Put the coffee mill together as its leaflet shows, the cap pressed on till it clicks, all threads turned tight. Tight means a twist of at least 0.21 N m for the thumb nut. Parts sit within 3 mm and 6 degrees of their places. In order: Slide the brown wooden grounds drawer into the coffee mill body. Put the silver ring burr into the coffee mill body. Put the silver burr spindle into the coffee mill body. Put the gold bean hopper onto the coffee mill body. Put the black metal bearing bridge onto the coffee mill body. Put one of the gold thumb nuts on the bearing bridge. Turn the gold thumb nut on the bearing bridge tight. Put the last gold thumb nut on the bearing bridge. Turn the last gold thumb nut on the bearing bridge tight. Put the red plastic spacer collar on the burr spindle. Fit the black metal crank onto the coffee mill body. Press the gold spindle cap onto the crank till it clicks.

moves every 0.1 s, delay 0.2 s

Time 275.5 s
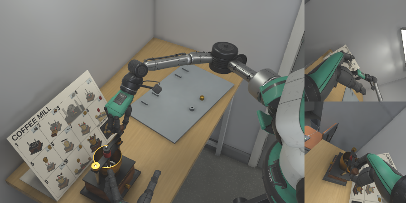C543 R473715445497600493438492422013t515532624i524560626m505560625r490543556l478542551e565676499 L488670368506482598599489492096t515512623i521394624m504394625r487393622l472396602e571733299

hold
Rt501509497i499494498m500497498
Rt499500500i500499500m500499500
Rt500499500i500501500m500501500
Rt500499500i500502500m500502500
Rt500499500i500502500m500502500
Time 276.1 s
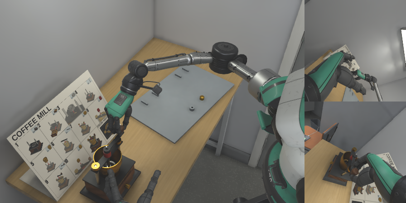C543 R473715445497600493438492422015t515530624i524561626m505561626r490543556l478542551e565676499 L488670368506482598599489492096t515512623i521394624m504394625r487393622l472396602e571733299

Rt500498500i500503500m500503500
Rt501491500i499510499m500509500r500500503l500498503
Rt501490500i499508500m501507500r500499504l500499503
Rt501494500i500506500r500498507l501498506
Rt500501500i500501500l501499503
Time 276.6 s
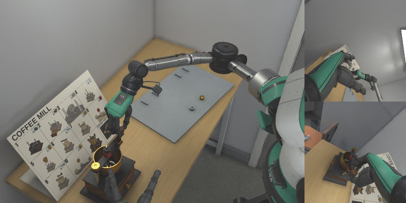C543 R473715445497600493438492422024t515527624i524565626m505566626r490543557l478542551e565676499 L489670368506482598599489492096t515512623i521394624m504394625r487393622l472396602e571733299

R500495500t499500500i500502499m500503499r499500503
R500486501r500500502l500500502
R504477503501501503500t500499500i500502500m500502500r500500502
R511473505502504507500
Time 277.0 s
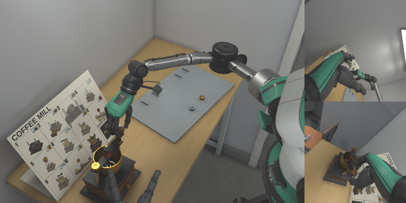C543 R473715445497600493438492422034t515522624i524571626m506571626r490541563l479540556e565676499 L488670368506482598599489492096t515512623i521394624m504394625r487393622l472396602e571733299

R521475511504507510500r500500502l500500502
R533480517504509513500r500499501
R541487523504510513500
R546494527504511510500l501499501
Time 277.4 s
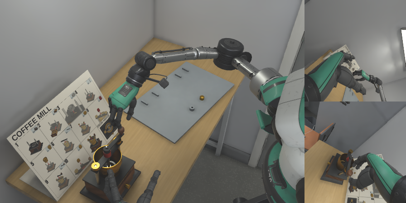C543 R477705448488599496435489425037t515521624i524573626m506573625r490541565l478540558e572674503 L488670368506482598599489492096t515512623i521394624m504394625r487393622l472396602e571733299

R545499529503511507500
R544503530502511504500e564498504
R543506532502511502500
R542507534501512500500
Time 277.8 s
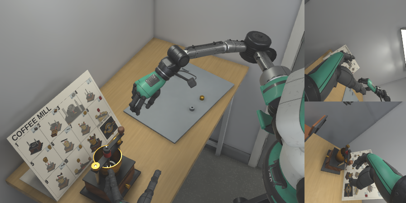C543 R494701459472596504426481435037t515521624i524573626m506573625r490540566l479539560e599671510 L489670368506482598599489492096t515512623i521394624m504394625r487393622l472396602e571733299

R540509535501512499500
R539511535501511499500
R538513536501511499500
R537515537501512498500e545501477
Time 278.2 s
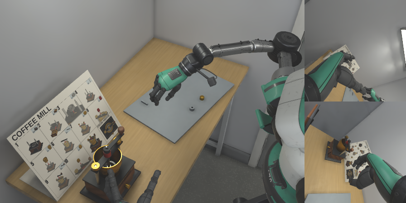C543 R511704473471595511417481448037t515521624i524573626m506573625r490540566l479539560e624670507 L489670368506482598599489492096t515512623i521394624m504394625r487393622l472396602e571734299

R535516537501512498500e541502476
R534518538501511498500e535502476
R532518539501511499500e532500476
R531520539501512499500e526500478
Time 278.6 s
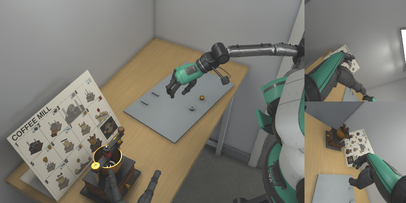C543 R527710488474595517409482463037t515521624i524573626m506573625r490540566l479539560e644671497 L489670368506482598599489492096t515512623i521394624m504394625r487393622l472396602e571734299

R530522539501512498500e520500481
R529522540501511498500e515500484
R527524540500511498500e511501488
R525525540499512498500e507502492
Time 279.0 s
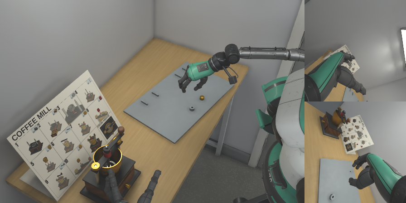C543 R540718505479595522404484478037t515521624i524573626m506573625r490540566l479539560e655671488 L489670368506482598599489492096t515512623i521394624m504394625r487393622l472396602e571734299

R524527540498512498500e502502497
R522529540496511497500e498505502
R519530539493511496500e493507508
R516532538490511495500
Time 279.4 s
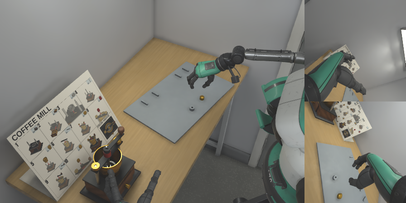C543 R550729521485596523401486494037t515521624i524573626m506573625r490540566l479539560e659672484 L489670368506482598599489492096t515512623i521394624m504394625r487393622l472396602e571734299

R513531534488510495500
R509530526487509494500
R505526517490507495500
R502521508494504497500
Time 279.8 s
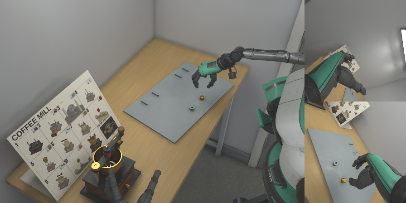C543 R558742537494599511401493511037t515521624i524573626m506573625r490540566l479539560e654675489 L489670368506482598599489492096t515512623i521394624m504394625r487393622l472396602e571734299

R500514503497502498500
R500506500
hold
hold
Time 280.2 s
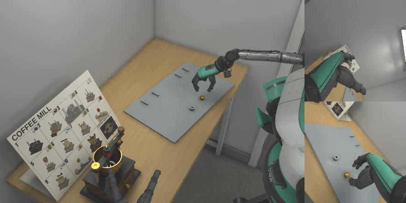C543 R559752541500600500402500518037t515521624i524573626m506573625r490540566l479539560e649677494 L489670368506482598599489492096t515512623i521394624m504394625r487393622l472396602e571734299

hold
R500507500
R500516500500500501500
R500522500
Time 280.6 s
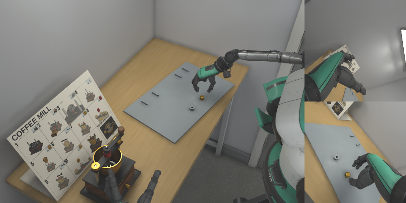C543 R559752541500600500402500518037t515521624i524573626m506573625r490540566l479539560e649677494 L489670368506482598599489492096t515512623i521394624m504394625r487393622l472396602e571734299

R500522500
R501519500
R501514500
R500507500
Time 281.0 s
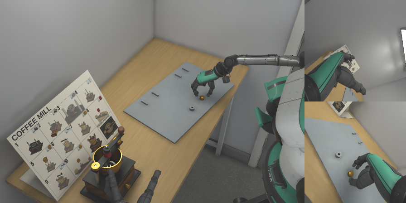C543 R559760541500600500402500518037t515521624i524573626m506573625r490540566l479539560e647680495 L489670368506482598599489492096t515512623i521394624m504394625r487393622l472396602e571734299

hold
hold
Rt500503500i500497500m500497500
Rt500508500i500491500m500491500
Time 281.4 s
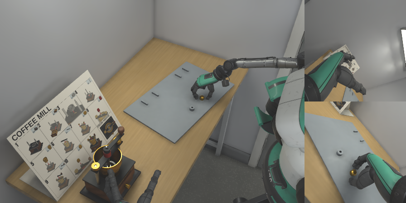C543 R559764541499600500402499518037t515521624i524573626m506573625r490540566l479539560e646681495 L489670368506482598599489492096t515512623i521394624m504394625r487393622l472396602e571734299

Rt500512500i500487500m500488500
Rt500511500i500488500m500489500
Rt500503499i500497499m500498499l500500499
Rt501509497i499496498m500496497r500501498l500500498
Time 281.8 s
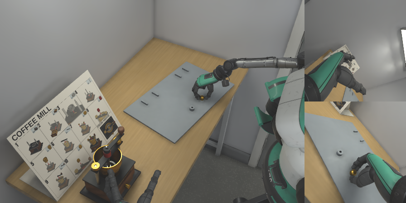C543 R559764541499600500402499518018t515530624i524563626m506563626r490540566l479539560e646681495 L489670368506482598599489492096t515512623i521394624m504394625r487393622l472396602e571734299

Rt502518494i498493497m500492496r500500497l500500497
Rt502521493i498491497m500490496r500500497l501500497
Ri498491497r500500497
R500497500i498489497m499489496r500500497l501501497
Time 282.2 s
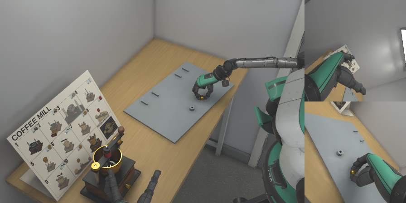C543 R559764541499600500402499518014t516533624i523561625m506561625r490540564l479539558e646681495 L489670368506482598599489492096t515512623i521394624m504394625r487393622l472396602e571734299

R500493500r500500497
R500489499i499489496r500500497l500500498
R500485499t501520493r500500497l500500498
R500484500
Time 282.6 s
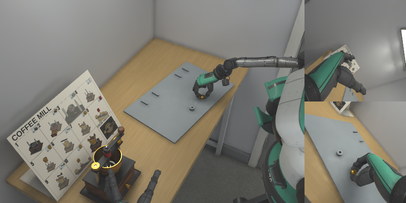C543 R559762541499600500402499518013t515533624i523560625m506560625r490540560l479540554e646680495 L489670368506482598599489492096t515512623i521394624m504394625r487393622l472396602e571734299

R500485500
R500491500i498491497r499501499l500501499
R500496500
hold
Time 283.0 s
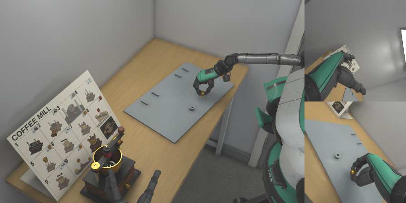C543 R559756541499600500402499518012t514533624i524560625m506560625r491540558l479540553e648678494 L489670368506482598599489492096t515512623i521394624m504394625r487393622l472396602e571734299

Rt503520493r500501499l500501499
R500498499501500500500
R499490496504498501500e506500495
R498480491507496503500r500502499
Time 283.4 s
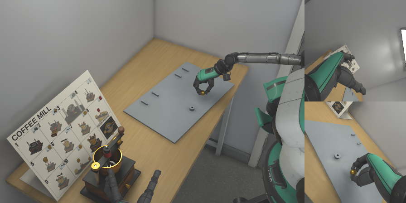C543 R559756541499600500402500518012t515533624i524560625m506560625r490541557l478541552e648678494 L489670368506482598599489492096t515512623i521394624m504394625r487393622l472396602e571734299

R495472481510493504500
R491467472512491505500
R486467464512489505500
R482468461510489505500
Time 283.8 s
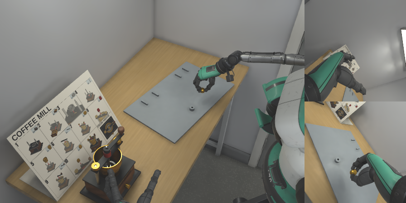C543 R557747536495599511401493511012t515533624i524560625m506560625r490543556l478541551e652676491 L489670368506482598599489492096t515512623i521394624m504394625r487393622l472396602e571734299

R480470459507488504500e507494492
R478472459504488503500e503497497
R477474459502489502500e498498502
R476475459501489501500e494498507
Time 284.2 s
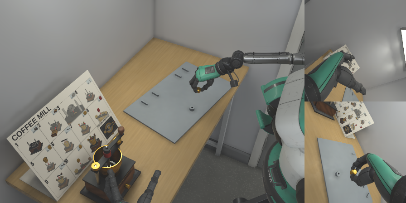C543 R550734520485596523401487493012t515533624i524560625m506560625r490543556l478541551e657671486 L489670368506482598599489492096t515512623i521394624m504394625r487393622l472396602e571734299

R474476459500488501500e490500511
R472477459499488502500e485500515
R472479459499488502500e482501517
R471479460499489502500e476501520
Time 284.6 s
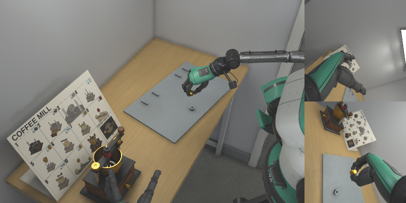C543 R539723503480596522404485477012t515533624i524560625m506560625r490543556l478541551e655670488 L489670368506482598599489492096t515512623i521394624m504394625r487393622l472396602e571734299

R470480460499488501500e470502523
R469481460499488501500e466502524
R468482460498488501500e461501523
R466483461498489501500e458502523
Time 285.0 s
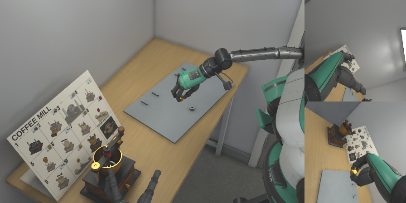C543 R527715486475595517409483461012t515533624i524560625m506560625r490543556l478541551e646671496 L489670368506482598599489492096t515512623i521394624m504394625r487393622l472396602e571733299

R465485461499489501500
R465484462499488502500i497490496
R465487462499488501500
R464487463499489501500
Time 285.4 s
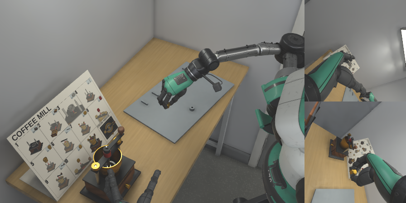C543 R513708469472595511417482447012t515533624i524560625m506560625r490543556l478541551e627671506 L488670368506482598599489492096t515512623i521394624m504394625r487393622l472396602e571734299

R462489463499489501500
R461490463500489500500
R460491464500489499500
R460492465500489498500
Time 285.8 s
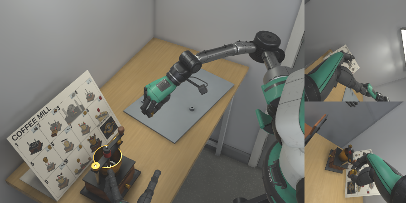C543 R498704453470595505427481434012t515533624i523560625m505560625r490543556l478541551e604671510 L489670368505482598599489492096t515512623i521394624m504394625r487393622l472396602e571734299

R459495466500488497500
R457498466500488495500e439497477
R456501468501489491500
R457504470501490488500
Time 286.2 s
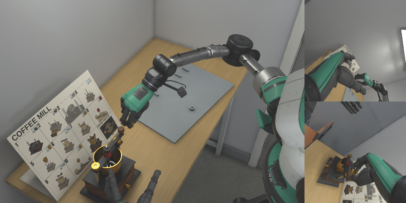C543 R481701439474597501438484423012t515533624i523560625m505560625r490543556l478541551e578672506 L489670368505482598599489492096t515512623i521394624m504394625r487393622l472396602e571734299

R463511475501491487500
R471516481501492488500
R483518490501495492500
R494517497501498496500
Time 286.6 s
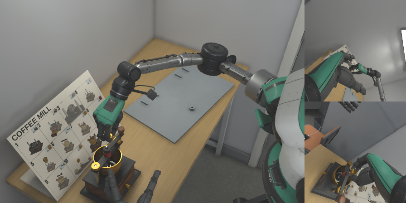C543 R465704427492600499448495414012t515533624i523560625m505560625r490543556l478541551e553671491 L488670368505482598599489492096t515512623i521394624m504394625r487393622l472396602e571734299

R500510501
R501503501500500500500
hold
R500500500
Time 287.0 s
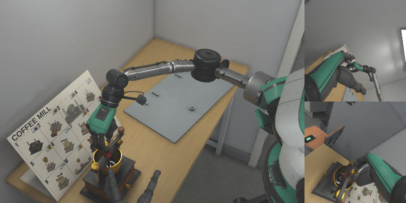C543 R462710425498600500451499413012t515533624i523560625m505560625r490543556l478541551e547673484 L489670368506482598599489492096t515512623i521394624m504394625r487393622l472396602e571734299

hold
R500501502500500501500
R501502503
R501502503500500501500
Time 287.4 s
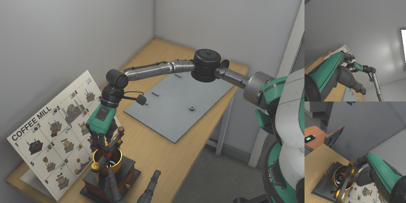C543 R462710425498600500451499413012t515533624i523560625m505560625r490543556l478541551e547673484 L488670368506482598599489492096t515512623i521394624m504394625r487393622l472396602e571734299

R500502501
R500502500
R500503500
Rt501520492
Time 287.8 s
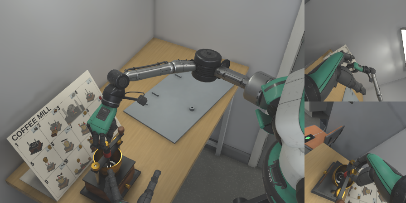C543 R462711426497600500451499413012t515533624i523560625m505560625r490543556l478541551e547674485 L489670368506482598599489492096t515512623i521394624m504394625r487393622l472396602e571734299

R500502500
R500503500
R500504500
R500504500
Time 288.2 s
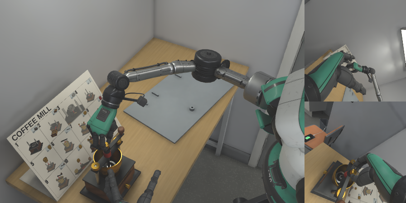C543 R462712426497600500451498413012t514534624i523560625m505560625r490543556l478541551e547674485 L489670368506482598599489492096t515512623i521394624m504394625r487393622l472396602e571734299

R501504500
R501503500
hold
R500499500
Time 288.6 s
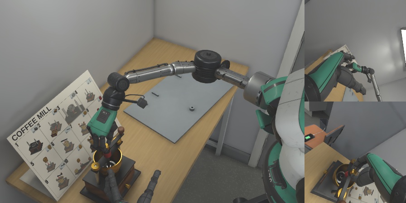C543 R462714426497600500451498413012t514534623i523560625m505560625r490543556l478541551e548675485 L489670368506482598599489492096t515512623i521394624m504394625r487393622l472396602e571734299

hold
hold
R500500500
hold
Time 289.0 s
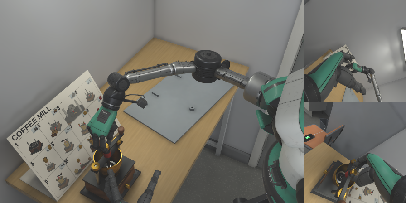C543 R462714426497600500451498413012t514533623i523560625m505560625r490543556l478541551e548675485 L488670368506482598599489492096t515512623i521394624m504394625r487393622l472396602e571734299

hold
R500501500
R500503500
R500504500
R500505500
R500506500
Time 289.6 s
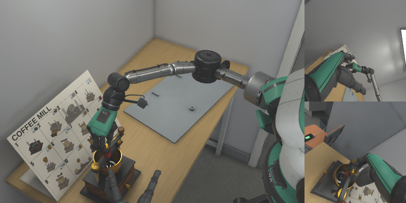C543 R462714426497600500451498413012t514533623i523560625m505560625r490543556l478541551e548675485 L489670368506482598599489492096t515512623i521394624m504394625r487393622l472396602e571734299

R500507501
Rt503519493m500490495
hold
hold
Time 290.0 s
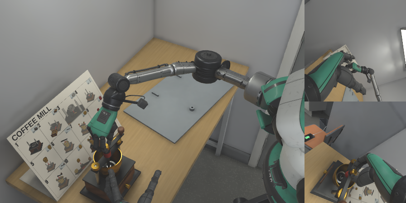C543 R462714426496600500451498413012t514533623i523560625m505560625r490543556l478541551e548675485 L489670368506482598599489492096t515512623i521394624m504394625r487393622l472396602e571734299

R499500500500500500500
hold
hold
hold
R500500500
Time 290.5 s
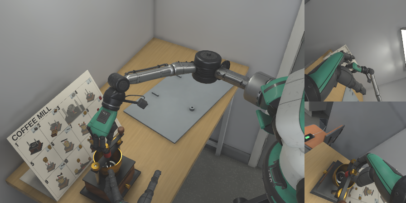C543 R462714426496600500451498413012t514533623i523560625m505560624r490543556l478541551e548676485 L489670368506482598599489492096t515512623i521394624m504394625r487393622l472396602e571734299

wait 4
Rt501510497i499495499m500495498
Rt500501500i500499500m500499500
Rt500499500i500501500m500501500
Rt500499500i500502500m500502500
Rt500498500i500502500m500502500
Rt500498500i500503500m500503500
Rt501493500i500507500m500508500r500498503l500500502
Rt501494500i500507500m501507500r500497504l500499503
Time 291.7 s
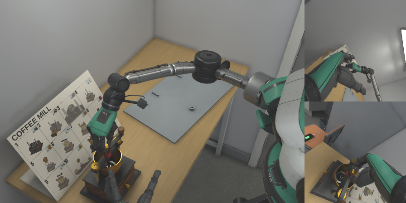C543 R462714426496600500451498413018t514530624i523563625m505563625r490543556l478541551e548676485 L489670368506482598599489492096t515512623i521394624m504394625r487393622l472396602e571734299

Rr500500505l501498506
Rr500499503
R501496500t500495500i500505500m500505500l500500503
R501489500501500500500t500490500i500509500m500509500r500500502l500500502
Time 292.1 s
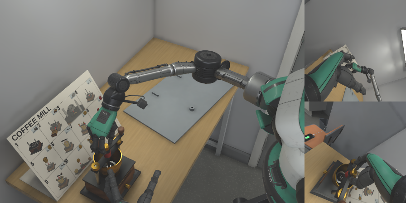C543 R462714426496600500451498413031t515524624i523570625m506570625r490541561l479540556e548676485 L489670368506482598599489492096t515512623i521394624m504394625r487393622l472396602e571734299

R502485501501500503500r500500502l500500502
R503485500500500510500
R506486501499500516500r500500502
R508484503498500519500r500500502
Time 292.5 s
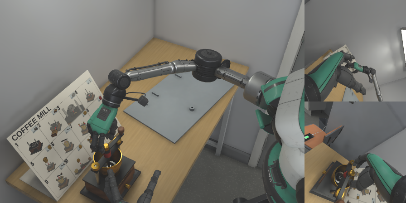C543 R462710426493600501451497413048t515515624i524578625m506578625r490541563l478539559e548674485 L488670368506482598599489492096t515512623i521394624m504394625r487393622l472396602e571734299

R516483509499500517500
R529483517500500512500r500500502
R540487524501500507500
R545493528502500502500
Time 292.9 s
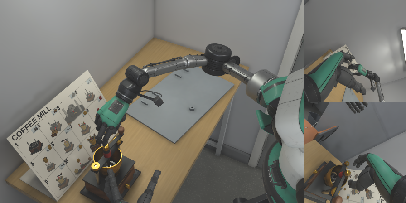C543 R466703428469595499454484413050t515514624i524579625m506579625r490541565l478539559e558675494 L488670368506482598599489492096t515512623i521394624m504394625r487393622l472396602e571734299

R542493528502500498500
R536485524500500496500
R525478517499499496500
R513476509498499497500
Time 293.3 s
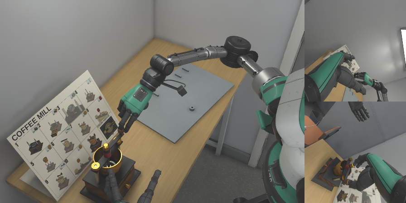C543 R483699440466594501454484413050t515514624i524579625m506579625r490541566l478539559e576674505 L489670368506482598599489492096t515512623i521394624m504394625r487393622l472396602e571734299

R504481503498499498500
hold
R500498500
hold
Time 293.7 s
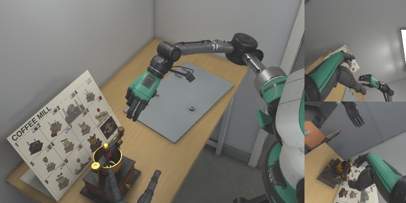C543 R489691443468595499454483413050t515514624i524579625m506579625r490541566l478539559e582672507 L489670368506482598599489492096t515512623i521394624m504394625r487393622l472396602e571734299

hold
hold
hold
hold
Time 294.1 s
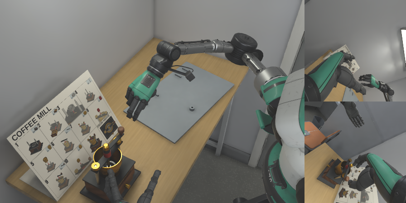C543 R489691443469595498454483413050t515514624i524579625m506579625r490541566l478539559e582672507 L489670368506482598599489492096t515512623i521394624m504394625r487393622l472396602e571734299

hold
hold
hold
hold
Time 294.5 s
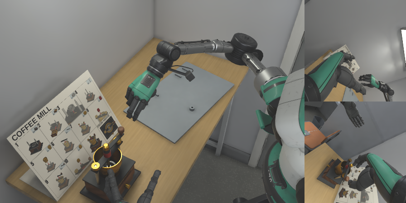C543 R489691443469595498454483413050t515514624i524579625m506579625r490541566l478539559e582672507 L489670368506482598599489492096t515512623i521394624m504394625r487393622l472396602e571734299

done
